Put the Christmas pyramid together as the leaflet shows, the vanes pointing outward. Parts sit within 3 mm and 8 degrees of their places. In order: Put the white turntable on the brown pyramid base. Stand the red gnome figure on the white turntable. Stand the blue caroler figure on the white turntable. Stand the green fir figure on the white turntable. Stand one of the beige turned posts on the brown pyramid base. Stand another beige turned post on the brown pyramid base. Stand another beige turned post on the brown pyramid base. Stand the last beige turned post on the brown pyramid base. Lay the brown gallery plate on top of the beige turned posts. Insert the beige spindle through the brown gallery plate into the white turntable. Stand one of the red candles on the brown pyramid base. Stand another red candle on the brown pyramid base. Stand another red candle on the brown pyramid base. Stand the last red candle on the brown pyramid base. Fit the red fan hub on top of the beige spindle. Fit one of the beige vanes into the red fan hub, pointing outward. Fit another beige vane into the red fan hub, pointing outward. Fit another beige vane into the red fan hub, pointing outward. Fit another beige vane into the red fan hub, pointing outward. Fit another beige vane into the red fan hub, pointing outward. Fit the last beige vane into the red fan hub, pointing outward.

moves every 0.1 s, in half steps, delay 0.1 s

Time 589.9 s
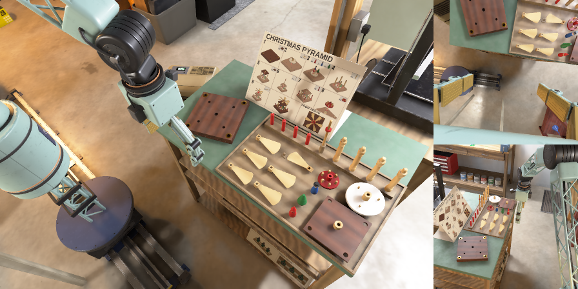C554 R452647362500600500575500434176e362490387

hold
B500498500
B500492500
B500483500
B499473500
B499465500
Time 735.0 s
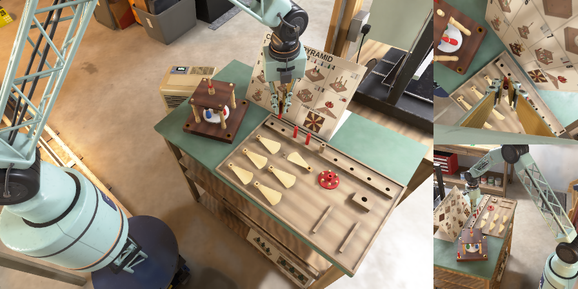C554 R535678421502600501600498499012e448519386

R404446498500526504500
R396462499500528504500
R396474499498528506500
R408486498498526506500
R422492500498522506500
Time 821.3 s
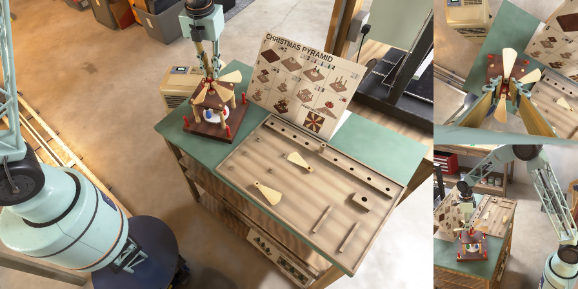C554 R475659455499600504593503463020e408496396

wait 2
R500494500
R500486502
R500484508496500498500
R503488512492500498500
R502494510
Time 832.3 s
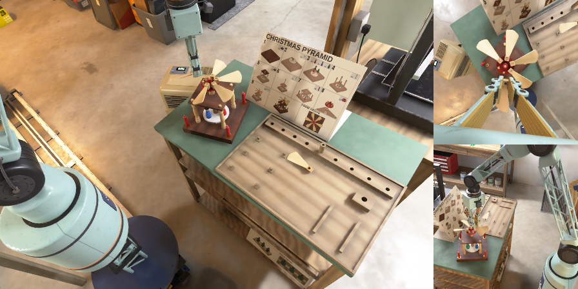C554 R462648447496600502517502401015e396488388

R492540510
R496528502
R500512500
R500504500502500500500
hold
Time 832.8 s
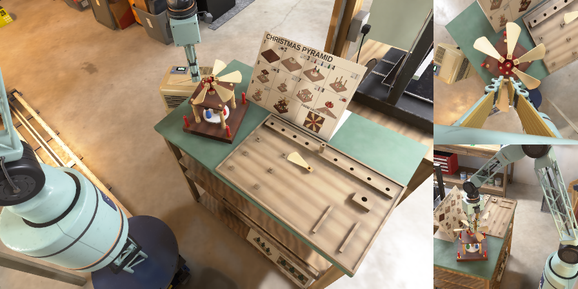C554 R461655448496600503513503401015e399490391

hold
hold
R504500500
R508500502
R512502501
R512502501
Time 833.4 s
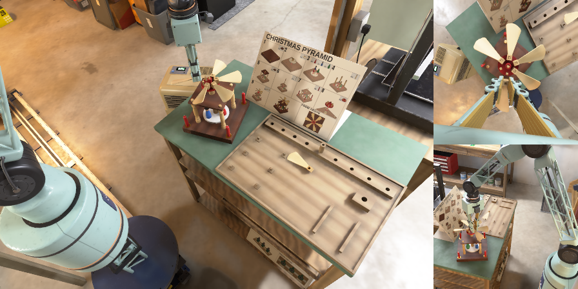C554 R462655448496600503513503401015e399490391

R512502501498500500500
R510502502
R510502502
R510502500500502502500
R510502502
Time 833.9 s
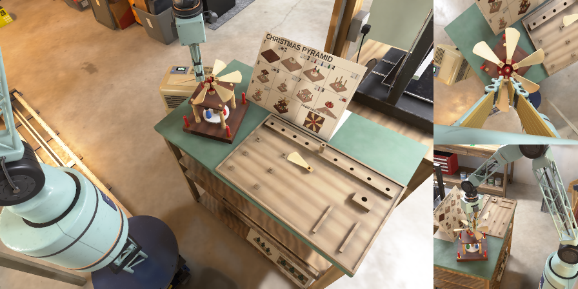C554 R465655449495600502512502401015e402491392

R512502501
R510504502
R508506500
R504510500
R500510500
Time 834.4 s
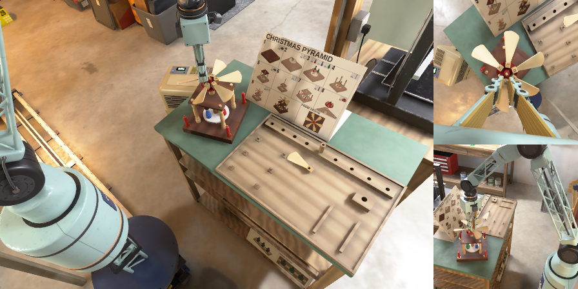C554 R468657449494600502512503401015e404493393

R500510500
R500510500
hold
hold
hold
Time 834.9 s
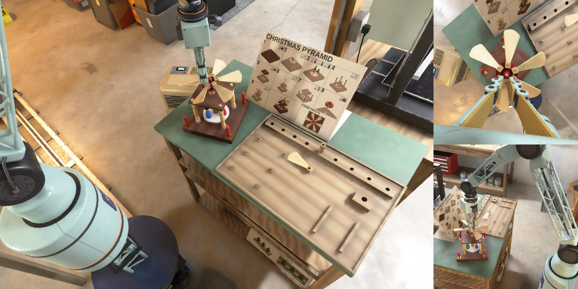C554 R468659449494600502512503401015e405493393

hold
R500500502498500500510
R500500500498500500505
hold
hold
